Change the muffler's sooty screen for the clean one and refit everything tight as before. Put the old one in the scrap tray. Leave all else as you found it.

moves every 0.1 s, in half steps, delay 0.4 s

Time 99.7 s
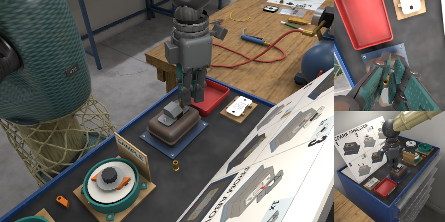C542 R505589365500600499548499412009e400477388

R496500499502482501510
R506500495502544501505
R514498490503590499500e527486570
R517498490500608500500e534488584
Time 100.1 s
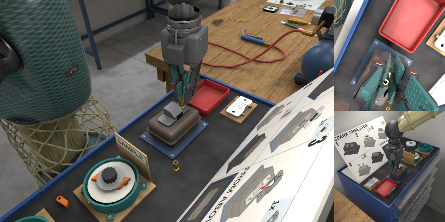C542 R502589367501600499592499462009e394479373

R513500487500612500500e538492589
R510500482500612500500e539496592
R504498483500598500486e532498580
R501498498500518500500e506500516
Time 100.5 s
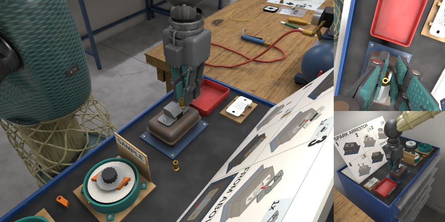C542 R504589366500600500570500428014e396478378

R497498512498432499500
R493498517498394499500e463502416
R489498516500386500500e460506400
R485498514502384501500e461512398
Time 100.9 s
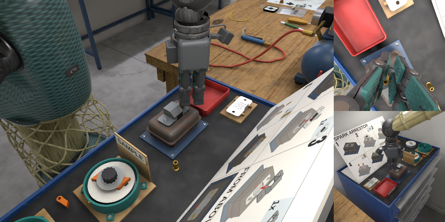C542 R506589363500600500505500400009e404477397

R483498510502392501500e465518403
R488498506502432501500e476516435
R494498501502476501500
hold
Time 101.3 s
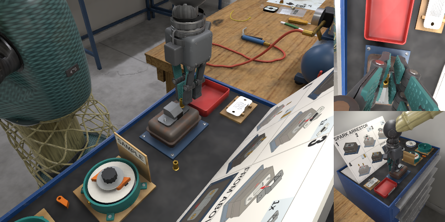C542 R504589366500600499573499431009e398477383

hold
R506498495500546500510
R514498490500594500505e531484579
R517498490500612500500e537486591
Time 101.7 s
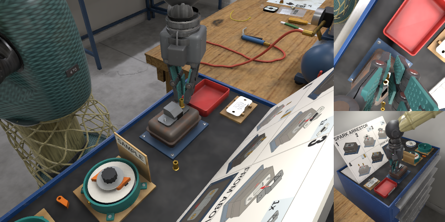C542 R502589367500600500594500466009e393480370

R515500486500612500500e539490592
R509500480500612500500e539496592
R504498483500598500486e533500579
R501498498500518500500e505500518
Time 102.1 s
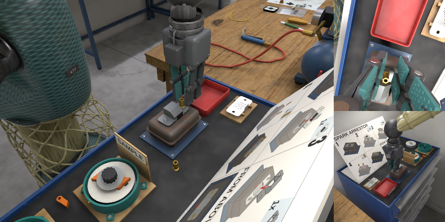C542 R504589366500600500570500429016e396478378

R498498511498432499500
R493498517498394499500e463500416
R490498518500386500500e460506400
R485498514502384501500e461512398
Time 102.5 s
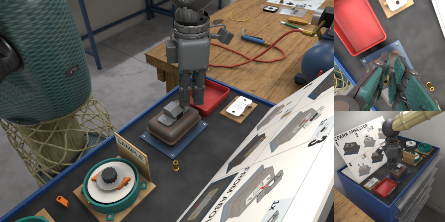C542 R506589363499600500505500400009e404477396

R485498511502394501500e465518403
R489498505502434501500
R497498501503482499510
R508498496502542501505
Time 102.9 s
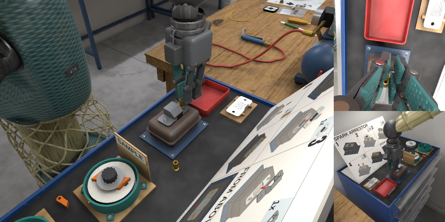C542 R504589366500600499573499432009e398477383

R514498490500590500500e528486575
R517500490500610500500e535486590
R512500486500612500500e537492591
R508498481500612500500e537496591
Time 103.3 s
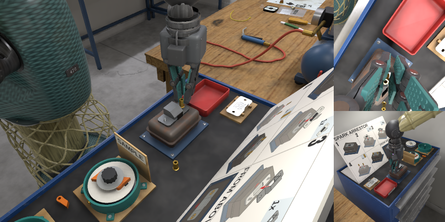C542 R502589367500600500592500460013e393479370

R504498483500596500486
R501498498500518500500
R498500511498434499500e477498448
R493500517498394499500e462502413
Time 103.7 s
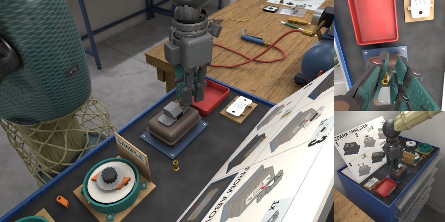C542 R505589364500600500534500406014e400477388

R489500516500384500500e461508405
R485500514502384501500e460514400
R485500511502394501500e465518403
R489500505502434501500
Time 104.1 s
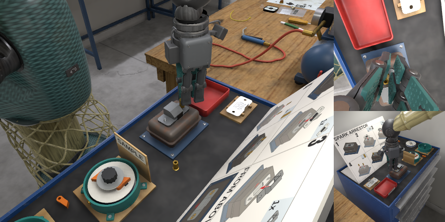C542 R505589364500600499538499407009e402477392

R497498501503482499510
R506500495502542501505
R514500490502590501500e531486572
R518498491500610500500e537486588
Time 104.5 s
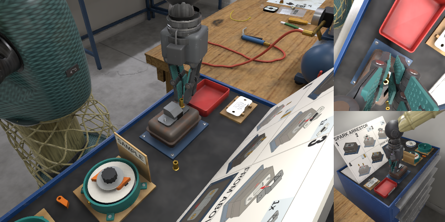C542 R502589367501600499592499462009e394479373

R513500487500612500500e537490591
R508500481500612500500e536496593
R504498483500598500486e531500579
R501498498500518500500e505498518
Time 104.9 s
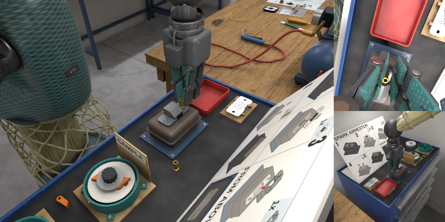C542 R505589365500600500562500422014e398477383

R498498511498434499500
R493498517498394499500e463502416
R488498518500384500500e459508401
R485498514502384501500e461512398
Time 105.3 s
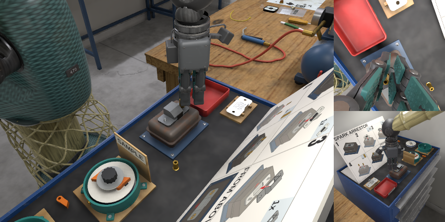C542 R506589363499600500505500400009e404477396

R485498511502394501500e465518403
R489498505502434501500
R494498501502476501500
R498498499
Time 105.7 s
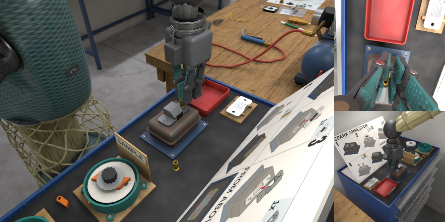C542 R504589366500600499573499432009e398477383

hold
R501498498500508500510
R508498496500548500505
R514498490500590500500e529484574
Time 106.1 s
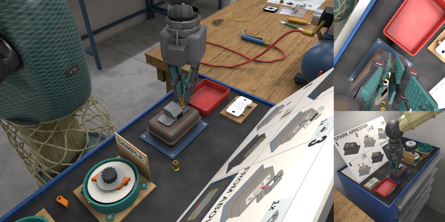C542 R502589367500600500594500466009e393480370

R517498490500608500500e535486587
R513500485500612500500e537492591
R508500481500612500500e537496591
R504498483500596500486e532498578
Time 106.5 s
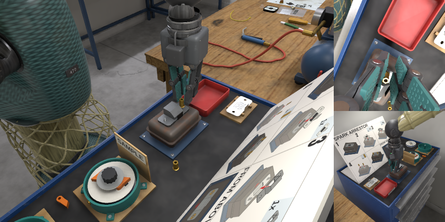C542 R503589366500600500583500444014e394479374

R501498498500518500500e506498516
R498500511498434499500
R493500517498394499500e465502417
R488500518500384500500e460508402
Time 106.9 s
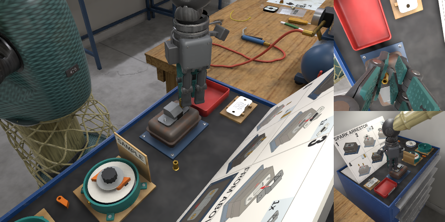C542 R506589363500600500515500401011e402477392

R485500514502384501500e461514398
R485500511502394501500e466520401
R489500505502434501500
R497500501502484501510
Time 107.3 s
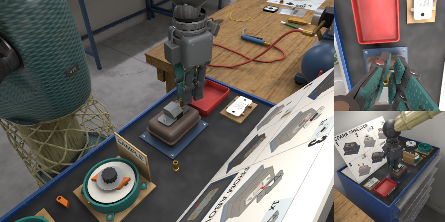C542 R505589365500600499557499418009e400477388

R506500495502544501505
R514500490502590501500e527486570
R515498489500610500500e535486587
R515498486500612500500e536490593
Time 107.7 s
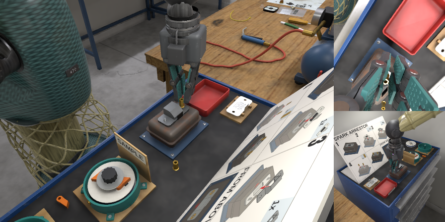C542 R502589367500600499594499466009e393479370

R510498482500612500500e536496593
R504498483500598500486e531500579
R501500498500518500500e506498516
R498498511498432499500
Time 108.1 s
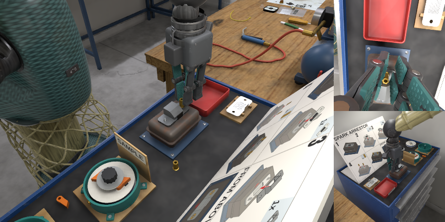C542 R505589365500600500553500415014e398477382

R493500517498394499500e465502417
R489500516500386500500e460508402
R485500514502384501500e461514398
R485500511502394501500e465518403
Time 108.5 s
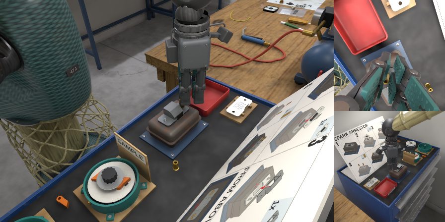C542 R505589363500600500519500402009e403477395

R489500505502434501500
R497498501503484499510
R508500496502544501505
R513500492502590501500e528486573
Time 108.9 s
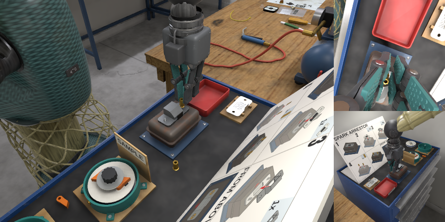C542 R503589367500600499586499448009e396478378

R517498490500608500500e535486587
R513498485500612500500e537490591
R508498481500612500500e539496592
R504500483500596500486e531500579
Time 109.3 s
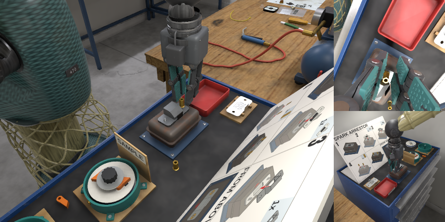C542 R503589366500600500583500444014e394479373

R501500498500518500500e506500516
R498500511498434499500
R493500517498394499500e463502416
R490500518500386500500e460508400
